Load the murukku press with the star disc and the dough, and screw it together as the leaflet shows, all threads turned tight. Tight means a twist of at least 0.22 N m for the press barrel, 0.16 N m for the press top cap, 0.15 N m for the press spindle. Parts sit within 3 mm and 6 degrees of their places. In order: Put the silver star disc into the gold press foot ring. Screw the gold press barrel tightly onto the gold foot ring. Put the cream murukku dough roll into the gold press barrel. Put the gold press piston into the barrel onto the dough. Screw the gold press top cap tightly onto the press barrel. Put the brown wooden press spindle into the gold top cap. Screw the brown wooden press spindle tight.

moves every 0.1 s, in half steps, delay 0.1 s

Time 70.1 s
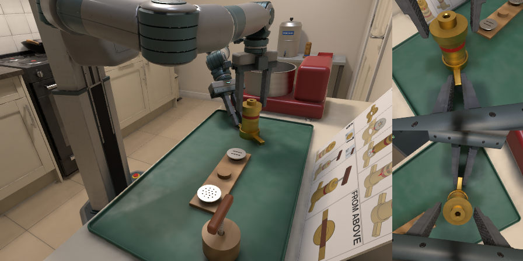C528 R540577427500600500585500553077e485510363 L534600441526573437408500461017e522550568

R496498501500354500500
R498498501502354499500
R498498501500354500500
R498498501500354500500e502484499
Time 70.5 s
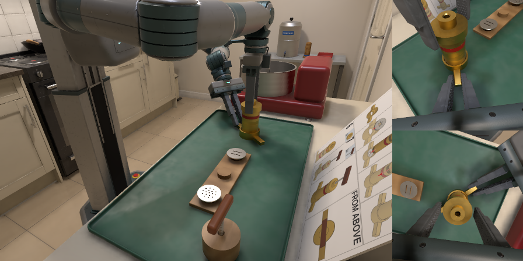C528 R540577427500600500526500597077e485509363 L534600441526573437408500461017e522550568

R499498503500354500500
R499498503500354500500
R498498501500354500500
R498498501500354500500
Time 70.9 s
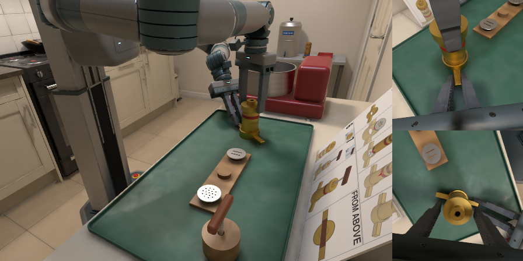C528 R540577427500600499444500583077e485507363 L534600441526573437408500461017e522550568

R498498501500354500500
R499498503500354500500
R499498503500354500500
R498498501500356500500
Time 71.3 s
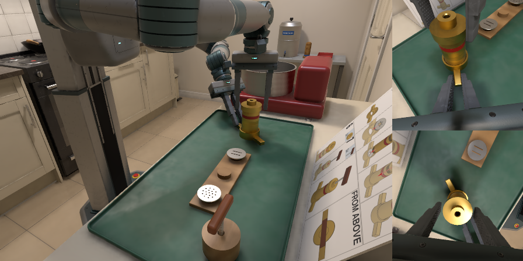C528 R540577427500600500401500512077e485506363 L534600441526573437408500461017e522550568

R498498501500356500500e503492503
R498498501500354500500
R498498501500354500500
R498498501500354500500
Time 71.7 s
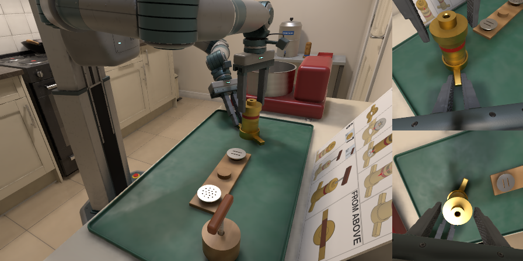C528 R540577427500600500426500433077e485504362 L534600441526573437408500461017e522550568

R498498501500354500500
R499498503500354500500
R499498503500354500500e503492503
R499498503500356500500
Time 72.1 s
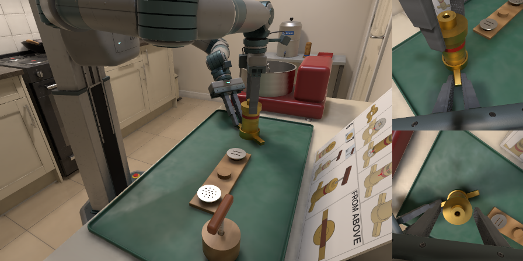C528 R540577427500600501502501400077e485504362 L534600441526573437408500461017e522550568

R498496501499388498500
R498498501499434498500
R498498501
hold
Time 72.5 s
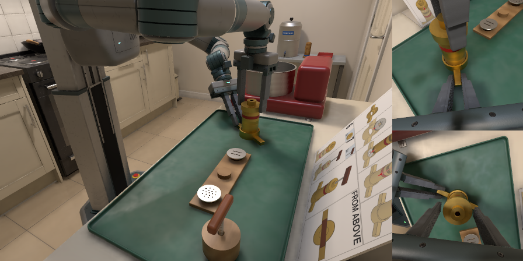C528 R540577427500600501565500424077e485502362 L534600441526573437408500461017e522550568

hold
R499498503500548500460
R498498501500596500460
R498498501500634500460
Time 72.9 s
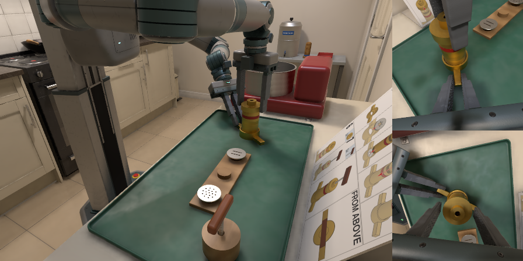C528 R540577427500600500563500422068e485502362 L534600441526573437408500461017e522550568

R498498501500644500490e504504505
R498498501500644500490
R498498501501646502490
R498498501501646502500
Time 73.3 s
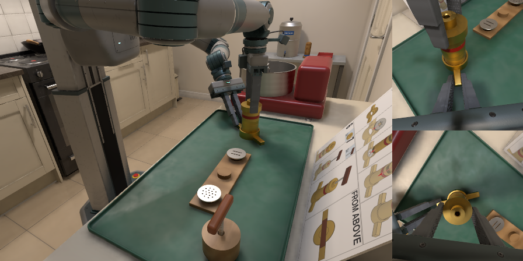C528 R540577427501600500489500401065e485503362 L534600441526573437408500461017e522550568

R498498501500646500500
R498498501500646500500
R498498501500646500500e504504505
R498498501500646500500
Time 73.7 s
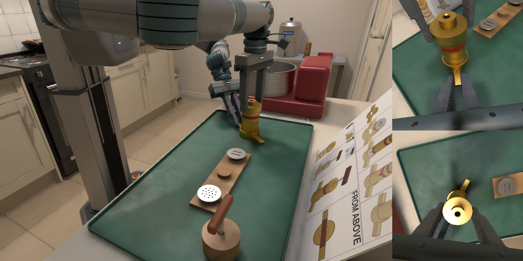C528 R540577427500600500418500443065e485505362 L534600441526573437408500461017e522550568

R499498503500646500500
R499498503500646500500
R499498503500646500500
R498498501500644500500
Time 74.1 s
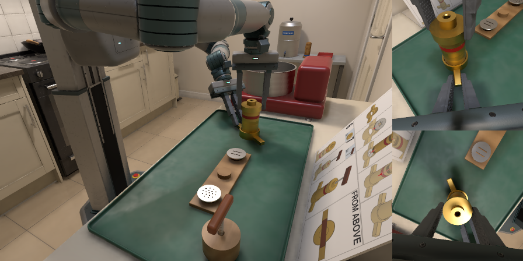C528 R540578427500600500403500525065e485506363 L534600441526573437408500461017e522550568

R498498501500644500500
R498498501500646500500e501506502
R499498503500646500500
R499498503500646500500
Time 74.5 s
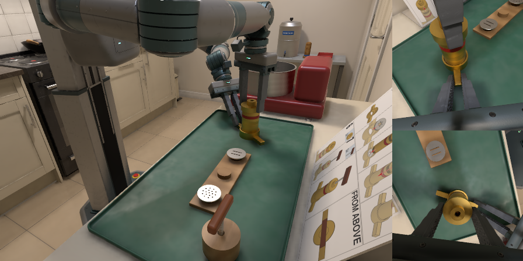C528 R540578427500600500455500589065e485508363 L534600441526573437408500461017e522550568

R499498503500646500500
R498498501500646500500
R498498501500646500500
R498498501500646500500
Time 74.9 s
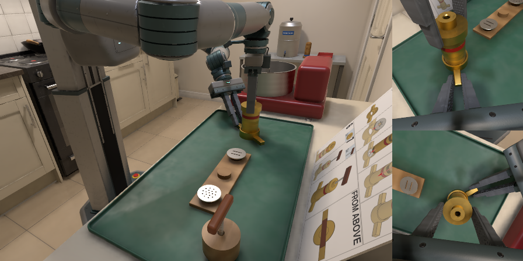C528 R540578427500600500547500588065e485510363 L534600441526573437408500461017e522550568

R498498501500646500500e501510504
R498498501500646500500
R498498501500646500500
R498498501500644500500
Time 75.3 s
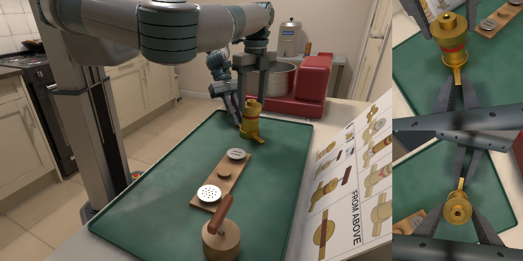C528 R540578427500600500595500532065e484511363 L534600441526573437408500461017e522550568

R498498501500612500500
R498498501500566500500
hold
hold
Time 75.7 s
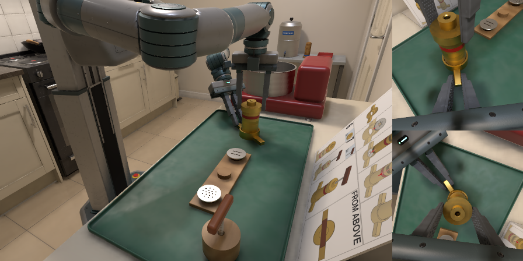C528 R540578427500600500594500465065e484513363 L534600441526573437408500461017e522550568

hold
hold
hold
R498498501500452500511
R498498501500404500500
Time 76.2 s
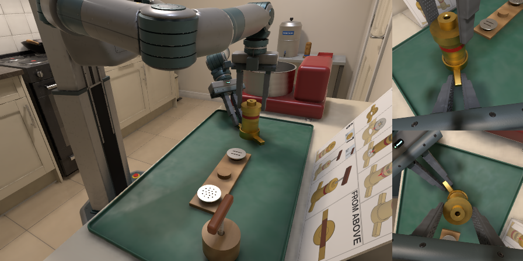C528 R540578427500600500593500463068e484513363 L534600441526573437408500461017e522550568

R498498501500366500500e505484502
R499498503500356500500
R499498503500354500500
R499496503500354500500
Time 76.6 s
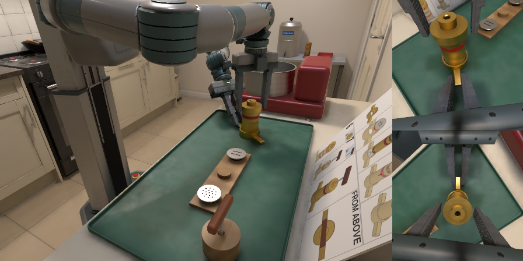C528 R540578427500600500594500535076e484511363 L534600441526573437408500461017e522550568

R498498501500354500500
R498498501502354499500
R498498501502354499500
R498498501500354500500e502486499
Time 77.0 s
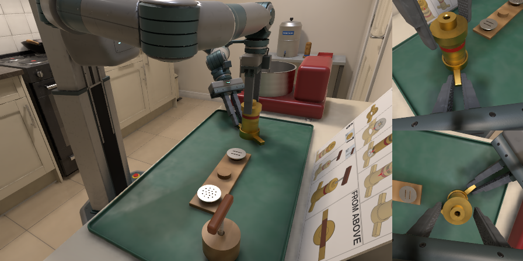C528 R540578427499600500535500594076e485510363 L534600441526573437408500461017e522550568

R498498501499354498500
R498498501499354498500
R498498501500354500500
R498498501500354500500
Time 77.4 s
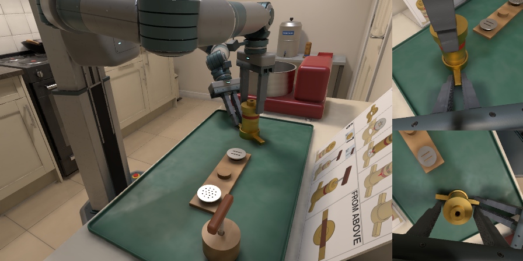C528 R540578427500600500452500588076e485507363 L534600441526573437408500461017e522550568

R499496503500354500500
R499496503500354500500
R499496503500354500500
R498498501500354500500e503486501
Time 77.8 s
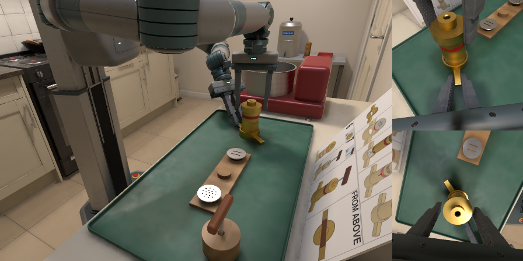C528 R540578427500600500402500521076e485506363 L534600441526573437408500461017e522550568

R498498501500354500500
R498498501500354500500
R499498503500354500500
R498498501500354500500
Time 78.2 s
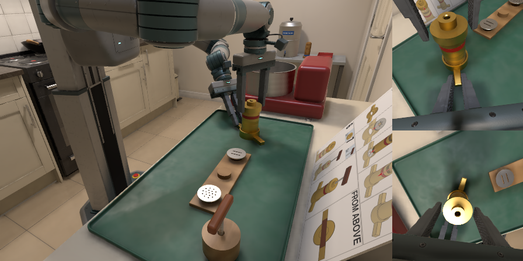C528 R540578427501600500420500440076e485504362 L534600441526573437408500461017e522550568

R498498501500354500500
R498498501500354500500
R498498501500354500500
R498498501500354500500
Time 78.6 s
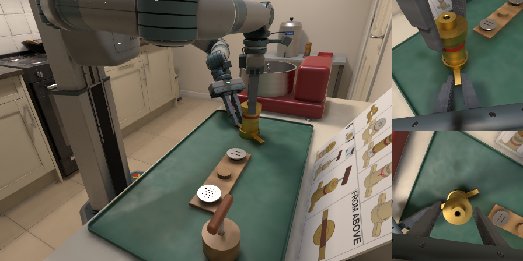C528 R540578427500600501492501400076e485503362 L534600441526573437408500461017e522550568

R498498501499356498500e503490503
R497498503499388498500
R497498503499434498500
hold
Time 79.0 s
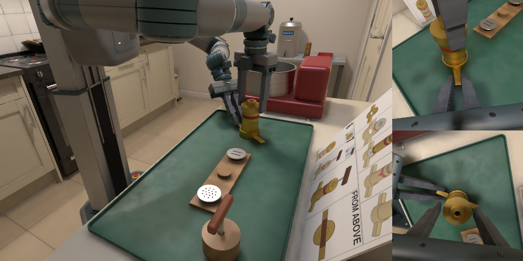C528 R540578427500600501563500423076e485502362 L534600441526573437408500461017e522550568

hold
hold
R498498501500548500460
R498498501500596500460
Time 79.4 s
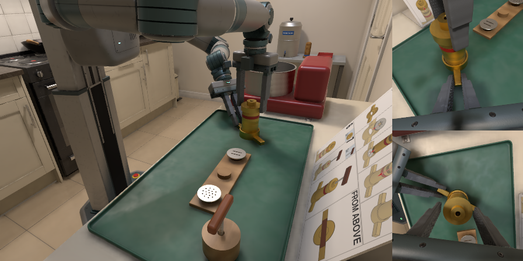C528 R540578427500600501568500426075e485502362 L534600441526573437408500461017e522550568

R498498501501632502460
R498498501501644502490
R498498501500646500490
R498498501500646500490e504504505
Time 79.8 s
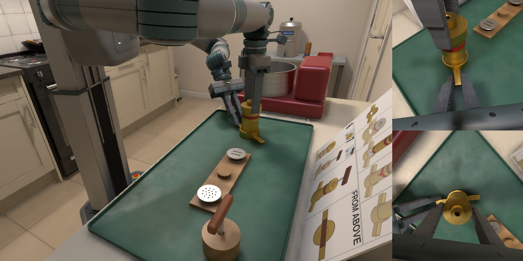C528 R540578427500600500501500400065e485503362 L534600441526573437408500461017e522550568

R498498501500646500500
R498498501500646500500
R498498501500646500500
R498498501500646500500
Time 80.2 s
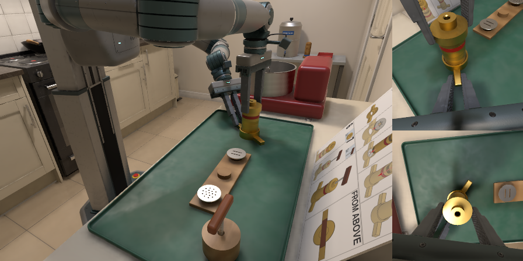C528 R540578427500600500425500434065e485504362 L534600441526573437408500461017e522550568

R498498501500646500500
R499498503500646500500
R499498503500646500500e501508502
R499498503500646500500
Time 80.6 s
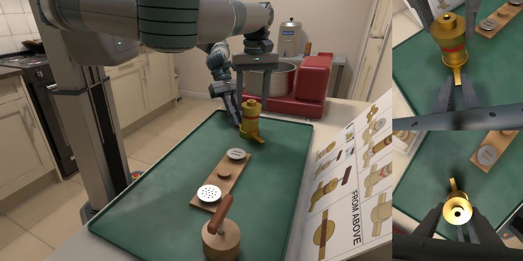C528 R540578427500600499401500513065e485506363 L534600441526573437408500461017e522550568

R499498503500646500500
R499498503500646500500
R499498503500646500500
R499498503500646500500e501508502
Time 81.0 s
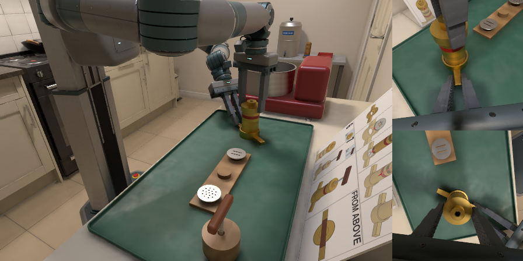C528 R540578427500600500445500583065e485507363 L534600441526573437408500461017e522550568

R498498501500646500500
R498498501500646500500
R498498501500646500500
R498498501500646500500
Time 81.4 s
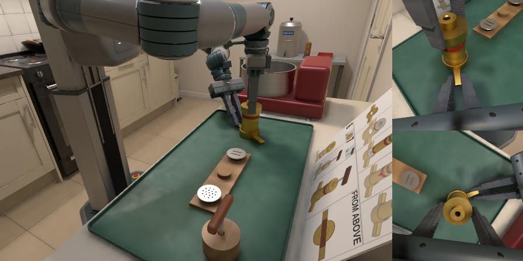C528 R540578427499600500537500593065e485509363 L534600441526573437408500461017e522550568

R498498501500646500500
R498498501500646500500
R498498501500646500500e501510504
R498498501500646500500
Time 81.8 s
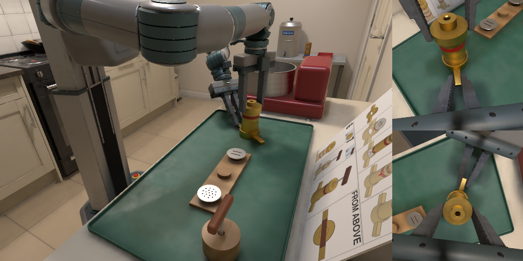C528 R540578427500600501594500533065e484512363 L534600441526573437408500461017e522550568

R498498501500646500500
R498498501498612501500
R498498501498566501500
hold
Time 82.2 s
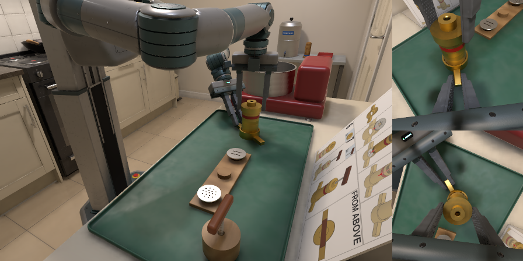C528 R540578427500600500594500466065e484513363 L534600441526573437408500461017e522550568

hold
hold
R498498501500500500500
R498498501500488500511
R498498501500446500500
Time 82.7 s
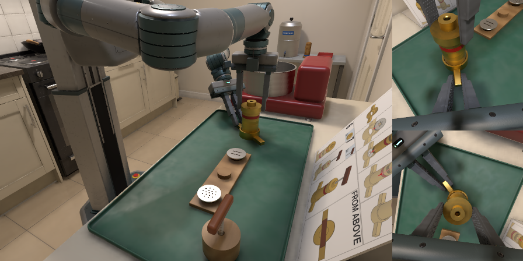C528 R540578427500600500593500463065e484513363 L534600441526573437408500461017e522550568

R498498501500404500500
R498498501500374500500
R498498501500366500500e505482502
R498496501500362500500
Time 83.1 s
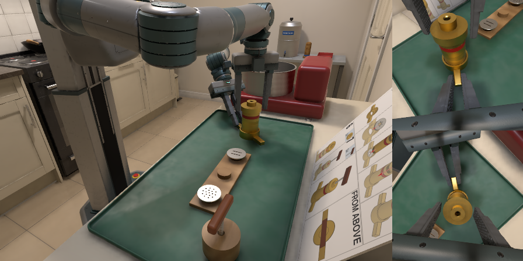C528 R540578427500600500599500516076e484512363 L534600441526573437408500461017e522550568

R498496501500362500500
R496498501500362500500
R499498503500362500500
R499498503502362499500
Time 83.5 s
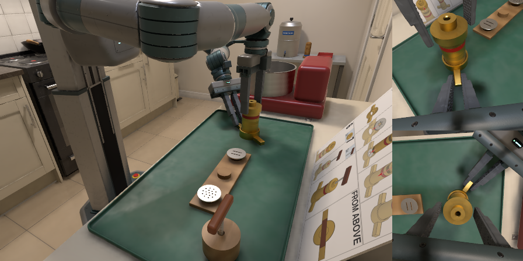C528 R540578427499600500548501588076e485509363 L534600441526573437408500461017e522550568

R499498503502362499500
R498498501500362500500
R498498501499362498500
R498498501499362498500
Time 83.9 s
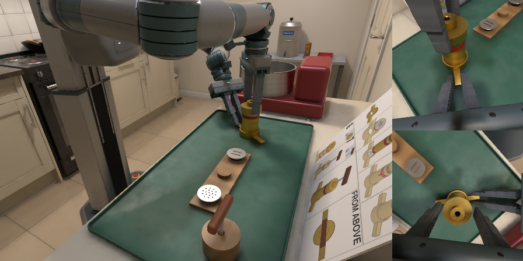C528 R540578427499600500480500598076e485509363 L534600441526573437408500461017e522550568

R498498501500376500500e503488501
R498498501500416500500
hold
hold
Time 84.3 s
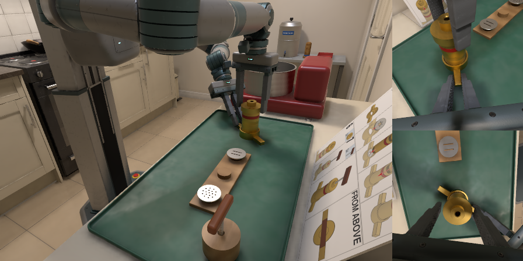C528 R540578427500600500425500566076e485507363 L534600441526573437408500461017e522550568

hold
hold
R498498501500542500460
R498498501500584500460
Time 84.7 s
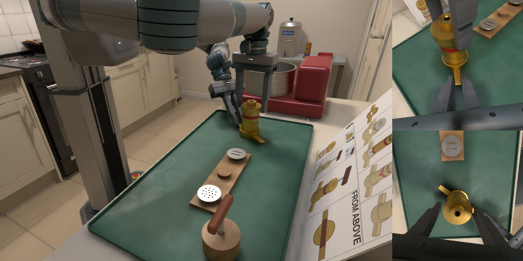C528 R540578427500600500423500564076e485506363 L534600441526573437408500461017e522550568

R498498501500618500460
R498498501500626500490
R498498501500628500490
R498498501500630500490e501508502
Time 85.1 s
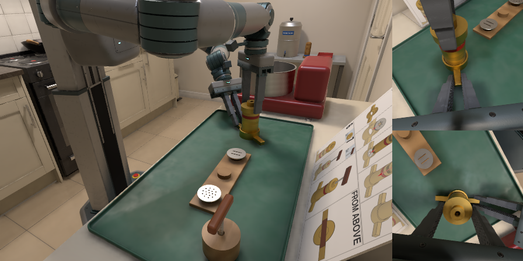C528 R540578427500600500478500597065e485508363 L534600441526573437408500461017e522550568

R498498501500630500500
R498498501500630500500
R498498501500630500500
R498498501500626500500
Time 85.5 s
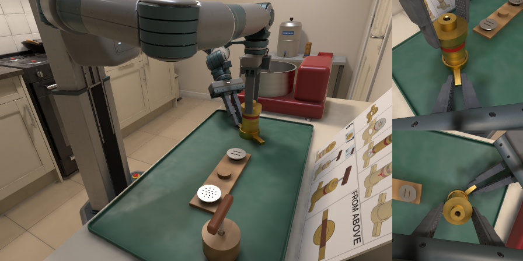C528 R540578427500600500551500586065e485509363 L534600441526573437408500461017e522550568

R498498501500614500500
R498498501500598500500
R498498501500566500500
R499498503
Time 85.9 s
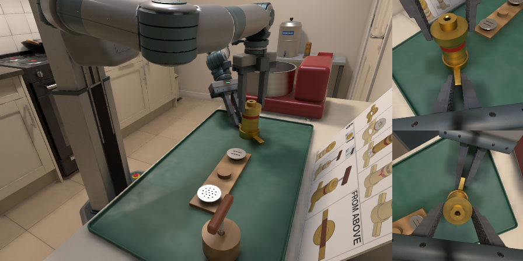C528 R540578427500600500592500540065e485511363 L535600442526573437407500462018e522550569

hold
hold
hold
R499498503500504500534
hold
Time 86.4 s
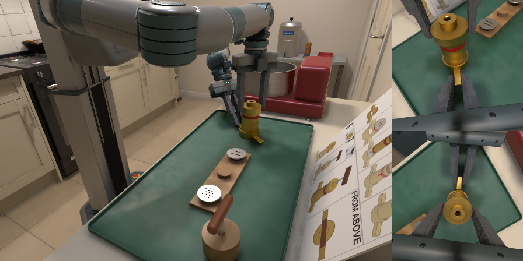C528 R540578427500600500595500531065e484512363 L535600442526573437407500462017e523550569

R498498501500502500500
R498498501
R498492501
R498456501e504470499
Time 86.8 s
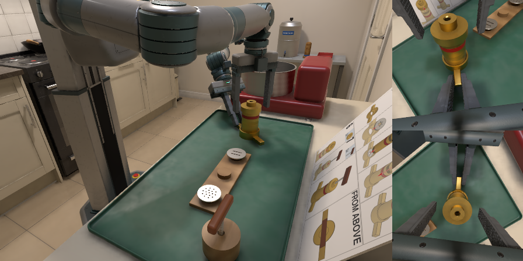C528 R540578427500600500595500530099e484512363 L534600441526573437408500461017e522550568

R495418493500498500500e502454495
R483410455500490500500e476446466
R468434410500482500500
R453466366500474500500
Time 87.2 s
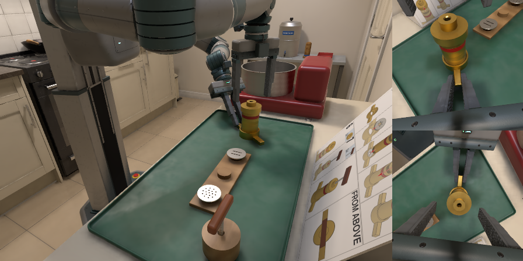C528 R539567424500600500594500533099e484506361 L534600441526573437408500461017e522550568

R446484347500470500500
R443494340500468500500
R443498340498468501500
R443498340498468501500
